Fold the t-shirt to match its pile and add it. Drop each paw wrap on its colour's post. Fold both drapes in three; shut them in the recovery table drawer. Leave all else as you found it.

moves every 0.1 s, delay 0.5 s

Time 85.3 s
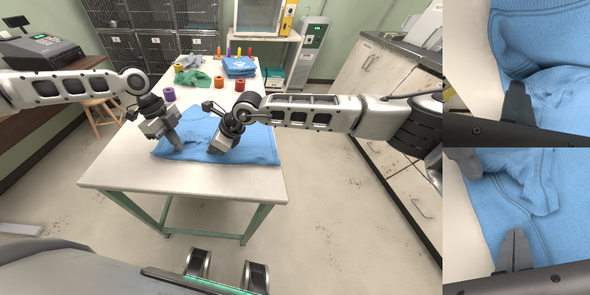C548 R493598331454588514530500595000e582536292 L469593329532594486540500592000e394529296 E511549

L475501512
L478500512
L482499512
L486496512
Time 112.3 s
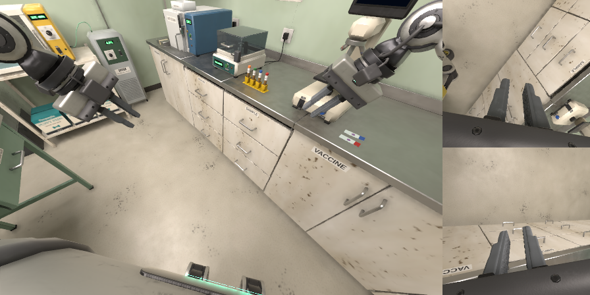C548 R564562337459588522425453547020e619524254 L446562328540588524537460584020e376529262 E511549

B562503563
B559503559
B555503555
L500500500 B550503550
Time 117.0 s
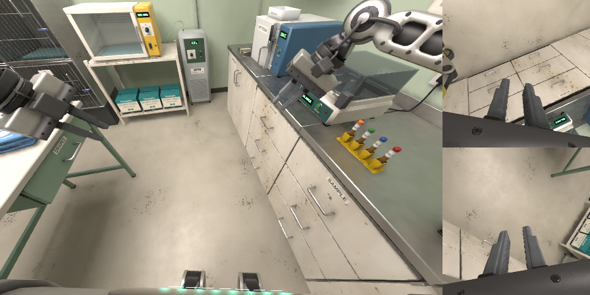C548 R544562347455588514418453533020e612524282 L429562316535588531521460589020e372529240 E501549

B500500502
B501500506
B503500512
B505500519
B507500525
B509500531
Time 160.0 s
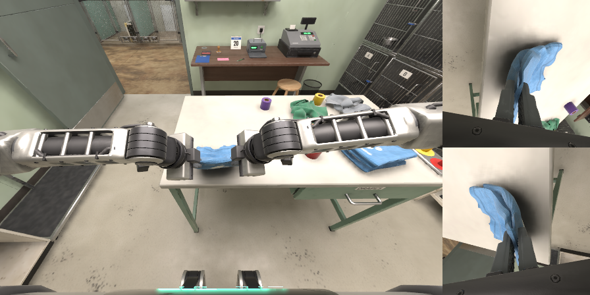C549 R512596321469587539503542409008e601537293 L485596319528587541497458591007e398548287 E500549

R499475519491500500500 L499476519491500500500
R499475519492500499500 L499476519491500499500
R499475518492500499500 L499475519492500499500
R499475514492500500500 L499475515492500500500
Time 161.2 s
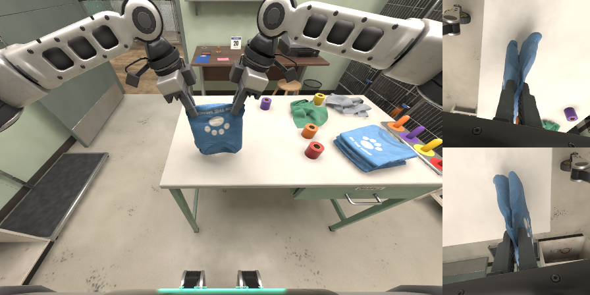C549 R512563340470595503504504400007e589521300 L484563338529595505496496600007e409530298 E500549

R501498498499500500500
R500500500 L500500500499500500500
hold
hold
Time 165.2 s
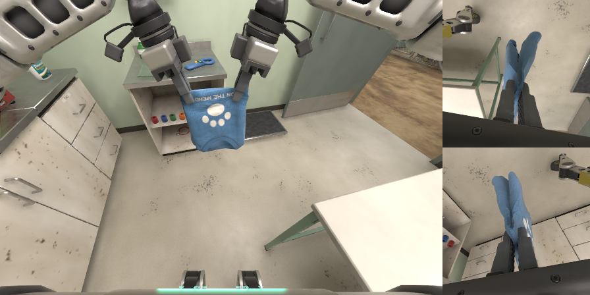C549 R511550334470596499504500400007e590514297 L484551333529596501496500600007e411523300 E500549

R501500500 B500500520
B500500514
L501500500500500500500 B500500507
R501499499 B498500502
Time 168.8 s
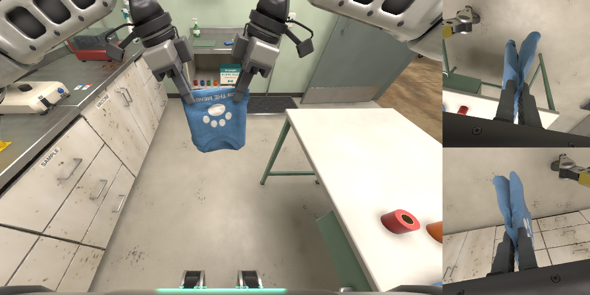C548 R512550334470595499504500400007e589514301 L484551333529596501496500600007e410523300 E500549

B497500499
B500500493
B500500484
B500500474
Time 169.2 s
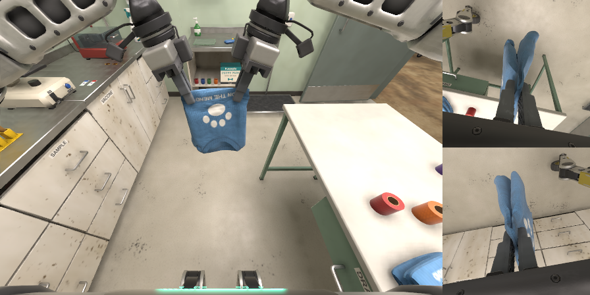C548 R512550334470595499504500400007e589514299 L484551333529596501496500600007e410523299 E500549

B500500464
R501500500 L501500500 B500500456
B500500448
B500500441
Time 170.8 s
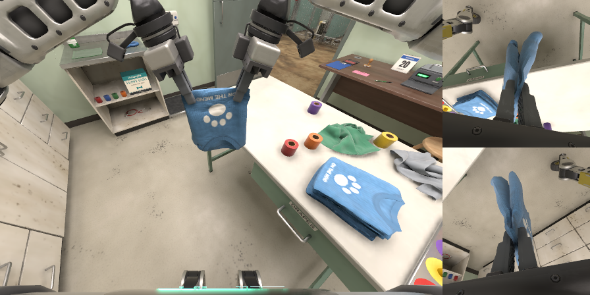C549 R512550334470595499503500400007e586514301 L485551333529596501497500600007e408523295 E500549

L499500500 B500500447
B500500455
B500500463
R499500500 B500500472
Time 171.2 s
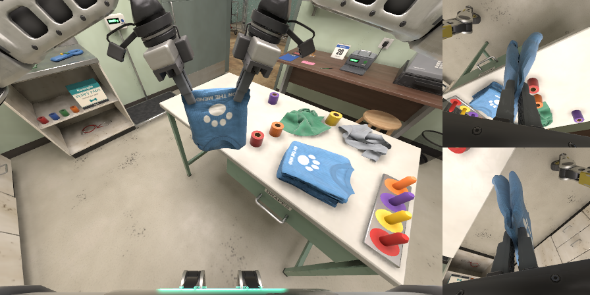C549 R513550334470595499503500400007e587514300 L485551333529596501497500600007e408523296 E500549

L499500500 B500500482
B500500491
R499499500 L498500499 B506500498
B519500500
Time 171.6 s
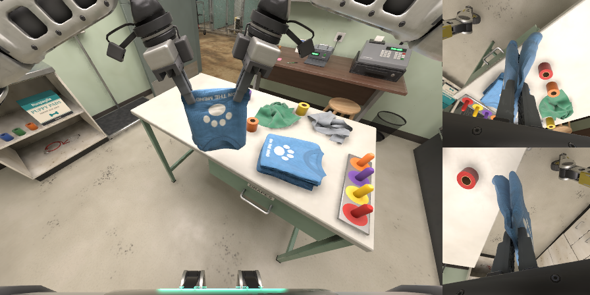C549 R512550334470595499503500400007e588514299 L485551333529596501497500600007e409523297 E500549

B535500500
B547500500
L500501503 B551500500
L500500501500500500500 B548500500
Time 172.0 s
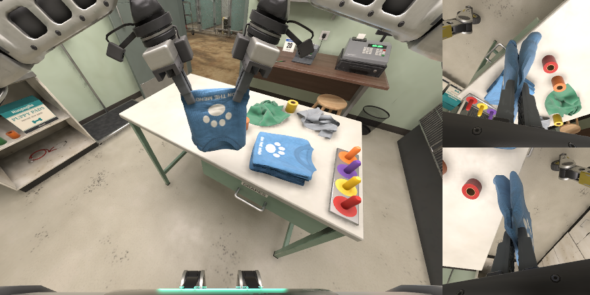C548 R512550334470595499503500400007e589514298 L485551333529596501497500600007e410523298 E500549

B538500500
B523500500
R500499498
hold
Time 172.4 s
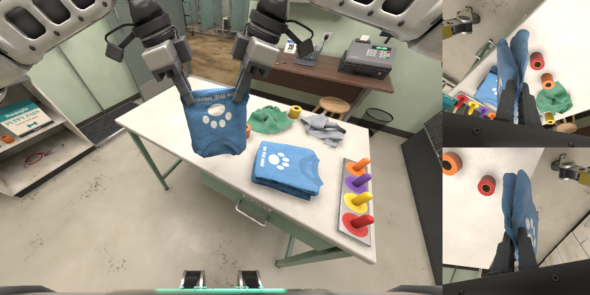C549 R512550334470595499503500400007e589514295 L484551333529596501496500600007e410524295 E500549

hold
hold
R500501502500500500500
R500500500
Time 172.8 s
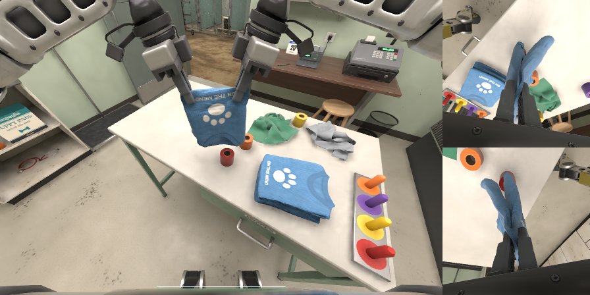C549 R512551334470595499503500400007e589514297 L484551333529596501496500600007e410523297 E500549

hold
hold
hold
E495500
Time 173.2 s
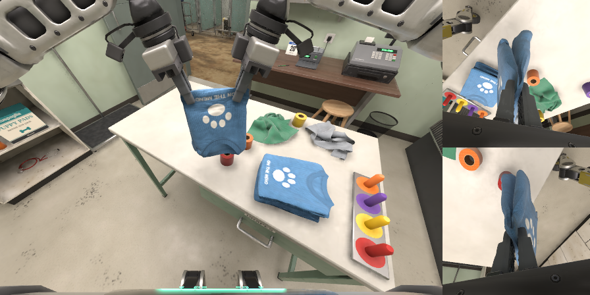C549 R512550334470595499503500400007e589514298 L484551333529596501496500600007e410523298 E500549

E473500
E442500
E414500
E404500
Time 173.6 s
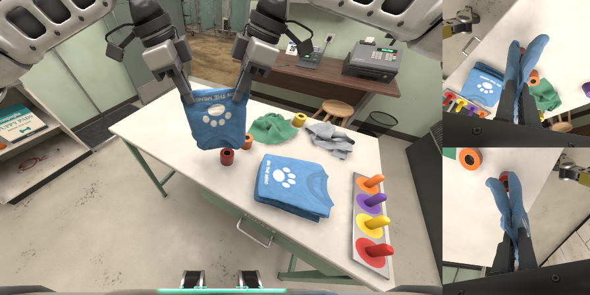C549 R512550334470595499504500400007e589514298 L484551333529596501496500600007e410524298 E500549

E415500
E445500
hold
hold
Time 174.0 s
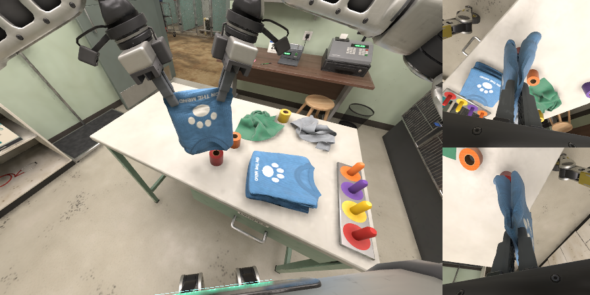C549 R497550334471595495518500402007e578514310 L470551329529596505482500598007e401524284 E492549

hold
hold
hold
hold
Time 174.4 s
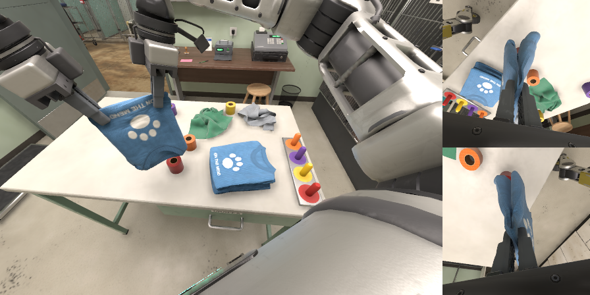C549 R463550327474595486549500413007e548514331 L439551313526596515451500587007e389524248 E473549

hold
hold
hold
hold
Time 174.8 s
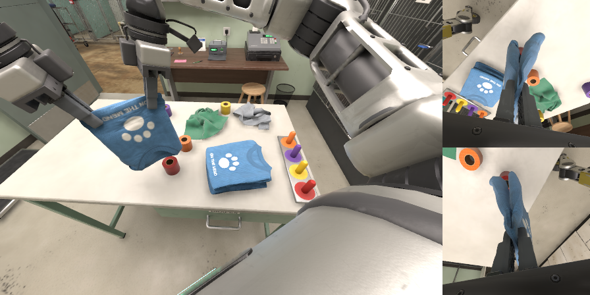C549 R461550326474595485551500414007e546514332 L438551312525596515449500586007e389524246 E471549

hold
hold
hold
hold
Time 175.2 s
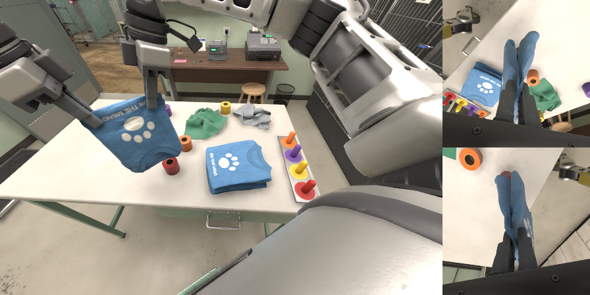C549 R461550326474595485551500414007e546514332 L438551312525596515449500586007e389524246 E471549

hold
hold
hold
hold
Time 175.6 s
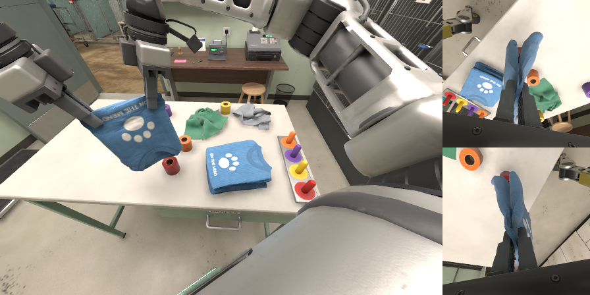C549 R461550326474595485551500414007e546514332 L438551312525596515449500586007e389524246 E471549

hold
R506500502499498499500 L507499500499498499500
R512499504498494498500 L515499500498495498500
R518499507497492497500 L523498500497492497500
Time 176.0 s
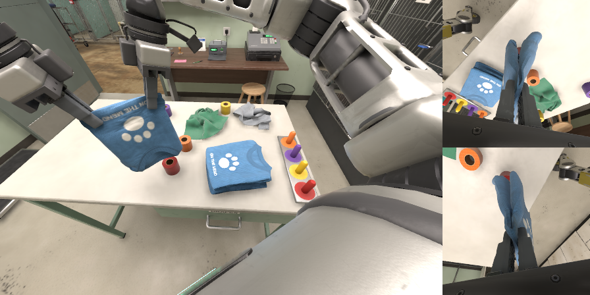C549 R461550326474595485551500414007e546514332 L438551312525596515449500586007e389524246 E471549

R522499508496490497500 L528498500496489497500
R524499509495489496500 L530498500496488497500
R524498509495488496500 L531498500496489496500
R524499508496488496500 L531498500496489496500
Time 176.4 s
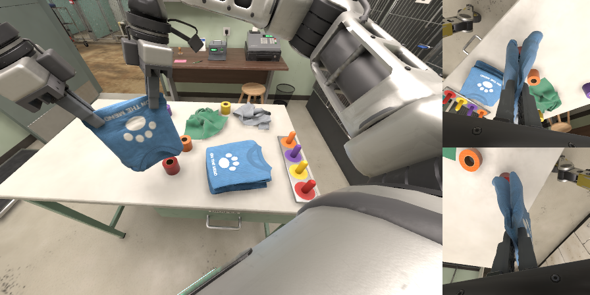C549 R463550327476596484553499415007e546514332 L440551312526595515447501585007e389523246 E471549

R524499508496489496500 L531499500496489496500
R523500508496489496500e504499500 L531500500496489496500
R523500508496488495500e504497499 L531500501496488495500e511495511
R523500507497488495500e504495499 L532499501497488495500
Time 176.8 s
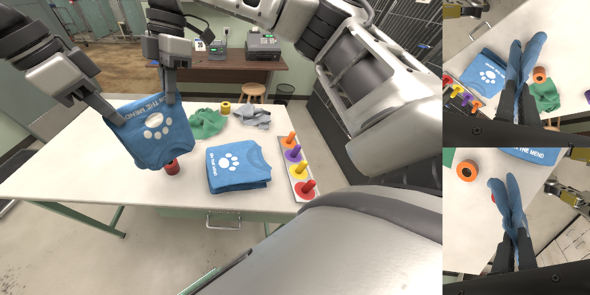C549 R472550330484595474566491425007e550516332 L452550312528595514434508575007e393522251 E471549

R523500507498488495500e505492498 L532499501497489495500
R523500507498489495500e504490498 L532500501497489495500
R522500507497489494500e503490497 L532500501497488495500
R522499507497488494500e502489497 L532500501498488495500
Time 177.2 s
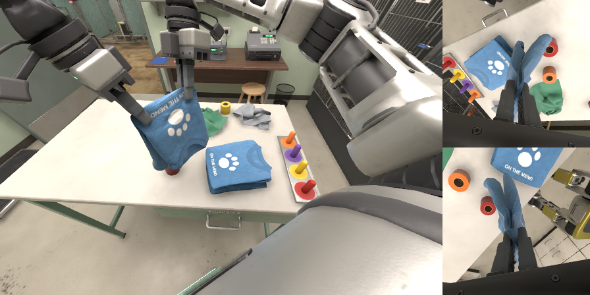C549 R483550334494594467577483438007e552517332 L465550312531594513423517562007e398521257 E471549

R522500506497488495500e503490497 L532500502498488494500
R522500506498488495500e503490497 L532500502498488494500
R522501506499488495500e503487496 L533501502498489494500
R522501506499488494500e502485495 L533501503499489494500
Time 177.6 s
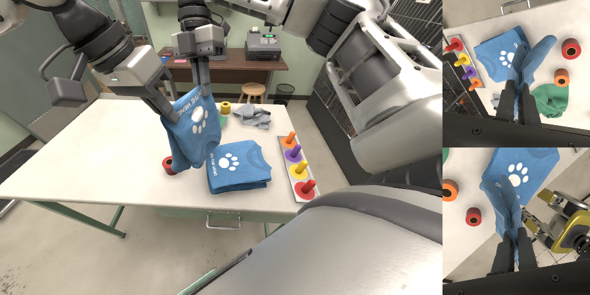C549 R493550337507593463585475453007e554514331 L480550312535592515415525547007e404519262 E471549

R522501506499489494500e502483494 L533501503499488494500
R521502505499489494500e502484494 L532502503499488495500
R521503505499488494500e502487494 L532503503499488495500
R522503505499488494500e503489495 L533503503499488494500
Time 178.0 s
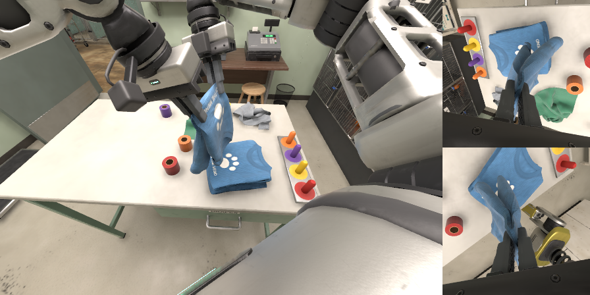C549 R502550339521590462589466470007e556509330 L494550313540590518411533530007e410518267 E471549

R523502505499488495500e505490495 L533502503499489494500
R524503505500490494500e507492495 L533503504500491494500
R525503505500493494500e508494496 L533503504500493493500
R526503505500494494500e510495496 L533503504500494493500
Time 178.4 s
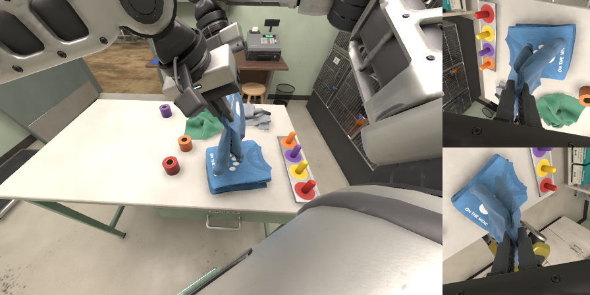C549 R512551342535587465590458486007e557503328 L508551314543587524410541514007e419517272 E471549

R527504504501494494500e511496496 L534504505501493493500
R528504504501494493500e512497496 L534504505501494494500
R527504504501494493500e512498497 L532504504500494494500
R522503504500495495500e510498497 L526503504500495495500
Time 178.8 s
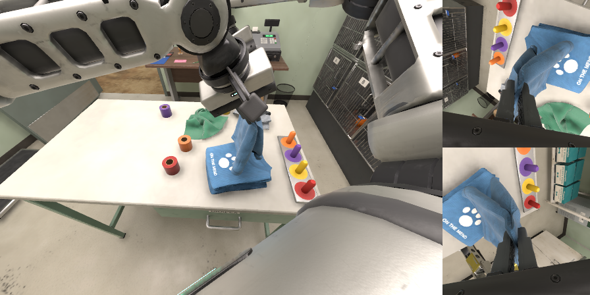C549 R522552344548583471587451501007e559498326 L523552316546583530413549500007e428516276 E471549

R515502503500496497500 L518502503501497496500
R507501501 L508501501
L502501500500499499500
L500500500
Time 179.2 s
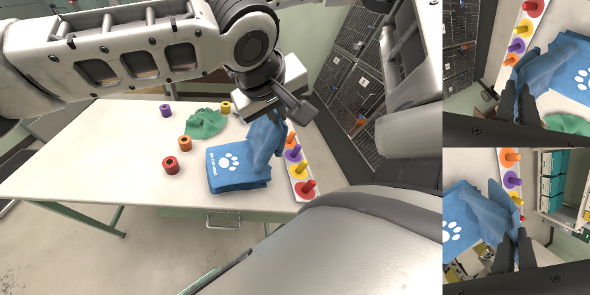C549 R534553345557578476582443508007e564497324 L537553318551579535418557492007e439518279 E471549

hold
hold
hold
hold
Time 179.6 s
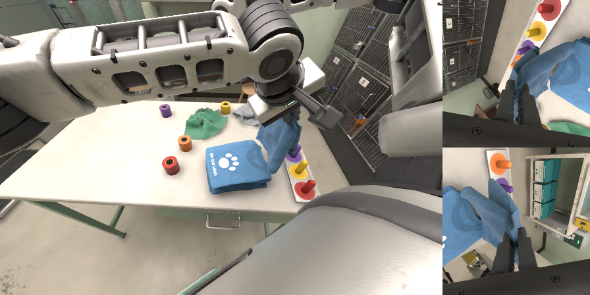C549 R540555346561576479579440511007e567496323 L544554319553576538421560489007e445519280 E471549

hold
hold
hold
hold
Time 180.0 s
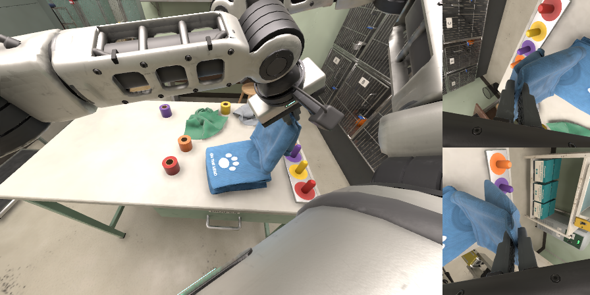C549 R540555346561576479579440511007e567496323 L544555319553576538421561489007e445519280 E471549

hold
hold
hold
hold
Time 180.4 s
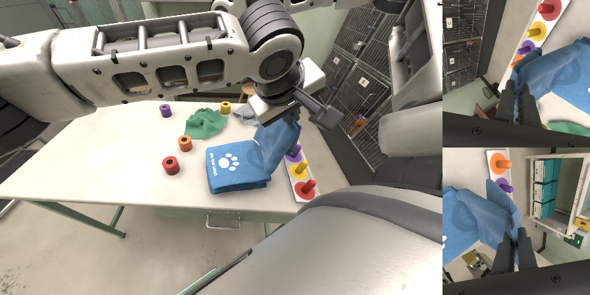C549 R540555346561576479579440511007e567496323 L544554319553576538421561489007e445519280 E471549

hold
hold
hold
hold
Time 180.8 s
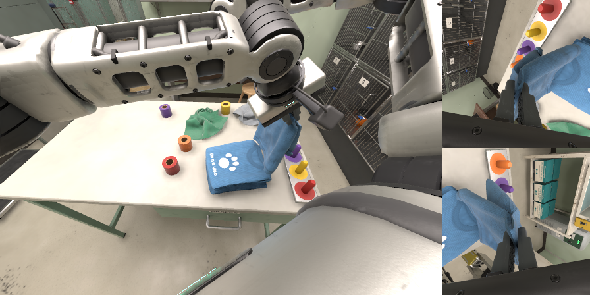C549 R540555346561576479579440511007e567496323 L544554319553576538421561489007e445519280 E471549

hold
hold
hold
hold
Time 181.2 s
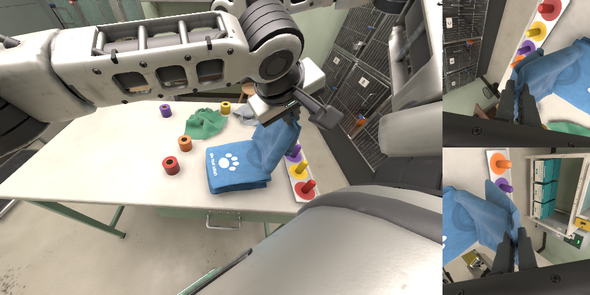C549 R540555346561576479579440511007e567496323 L544554319553576538421561489007e445519280 E471549

hold
hold
hold
R508503502500500498500 L507503501500500498500
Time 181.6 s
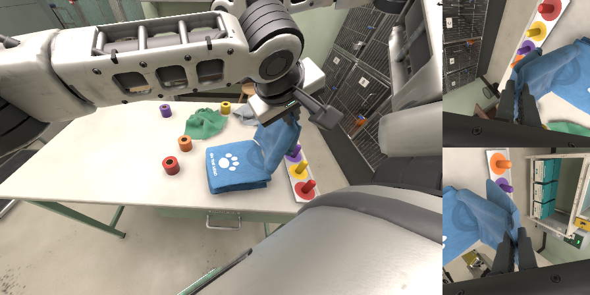C549 R540555346561576479579440511007e567496323 L544554319553576538421561489007e445519280 E471549

R516506503500500496500 L515506503500500496500
R521509504500500495500 L521509504500500495500
R520510504501499494500 L521510504501499494500
R515510503501499493500 L515510502501499493500
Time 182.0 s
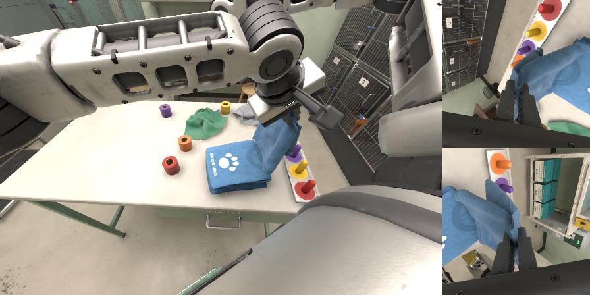C549 R540555346561576479579440511007e567496323 L544554319553576538421561489007e445519280 E471549

R508509502501500493500 L508509501501500493500
R499507500501500495500 L499507500
R491506498e487499503 L490506498500500498500
R482505497e482497503 L483505496
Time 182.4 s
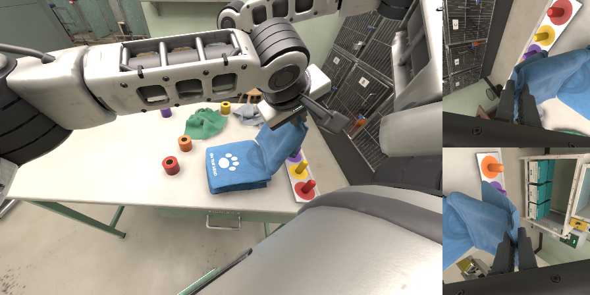C549 R547557347565573479575435511007e570498323 L551557320557573538425565489007e449522281 E471549

R477504496500500499500 L477505495500500499500
R474505495 L475505495
R474506495500500499500 L475506495500500499500e472502495
R477507496 L477507496
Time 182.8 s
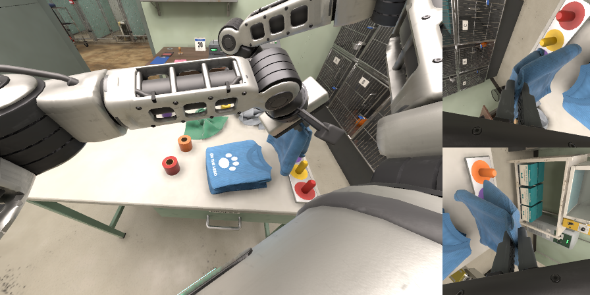C549 R549561348571567480570429510007e569500324 L553561321562568539430570490007e449526281 E471549

R480508496 L479508496
R481509496 L481509496
R482510496 L482511496
R482512497 L482512497
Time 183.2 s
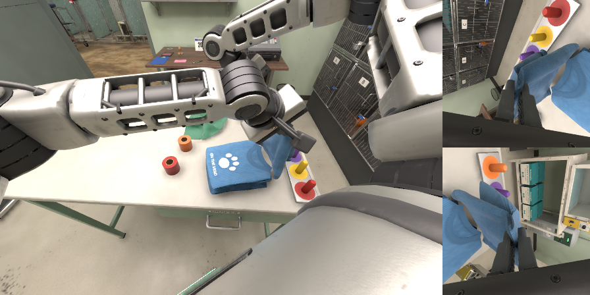C549 R539564346572567480569428510007e560500326 L543563319563567539431571490007e440528280 E471549

R483512497 L483512497
R487510498 L487510497
R491507498 L492507498
R496504499e494500499 L496504499
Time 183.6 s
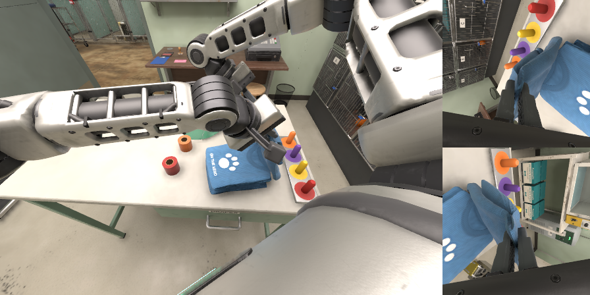C549 R530567344572566480569428510007e552502328 L534567317563567539431572490007e430530278 E471549

hold
hold
hold
hold
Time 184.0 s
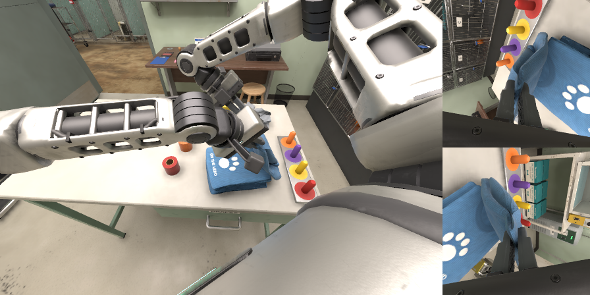C549 R524572343572566480569428510007e545506329 L528572316563567539431572490007e424534275 E471549

hold
hold
hold
hold
hold
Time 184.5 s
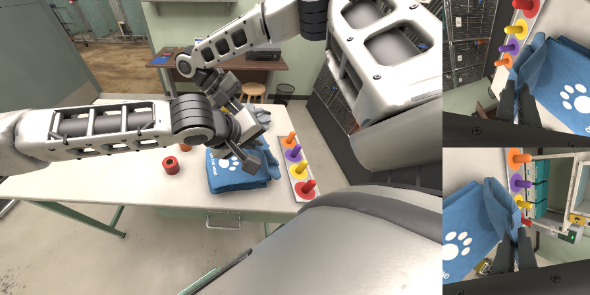C549 R523572343572567480569428510007e544505329 L527572316563567539431572490007e422534275 E471549

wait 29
R499500500 L499501499
R496503499 L496503499
R492506498 L492506498
R487510498 L487510497e488503494
R484512498 L484513497e484503492
R483514497 L483514497
R483515497 L484514497
R484515497 L485514497
R485515497 L485515497
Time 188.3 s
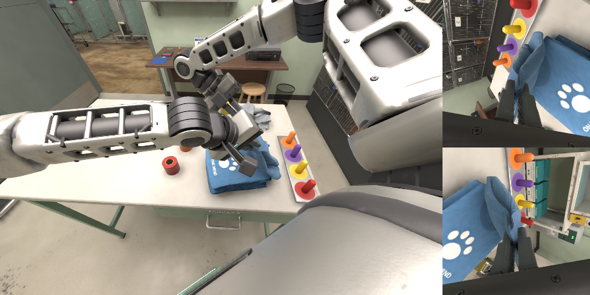C549 R521574342572567480569428510007e542506329 L525574315563567539431572490007e421535274 E471549

R485515497 L485515497
R486516497 L485516496
R486517497e483510496 L486517497
R486517498e483510495 L487517498
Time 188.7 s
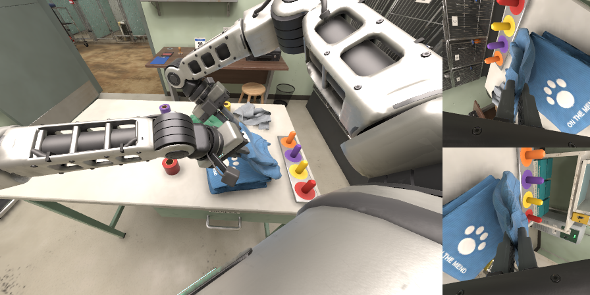C549 R514580341572566480569428510007e535511329 L518580314563567539431572490007e415537271 E471549

R487517498e484513496 L487517497
R488518498e487515496 L487517497
R488518498 L488518497
R488517498 L489518498
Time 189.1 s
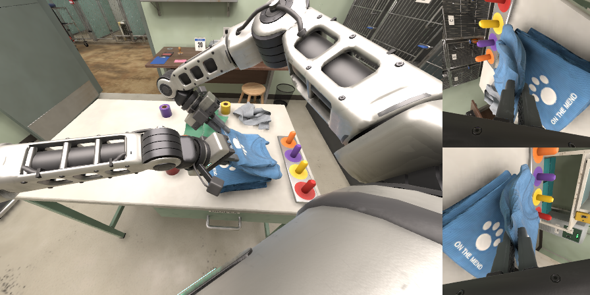C549 R507586340572566480569428510007e528517329 L511586313563567539431572490007e409541267 E471549

R491514498 L491514498
R495510499 L494510499
R497505500 L497505499
R499501500 L499502500
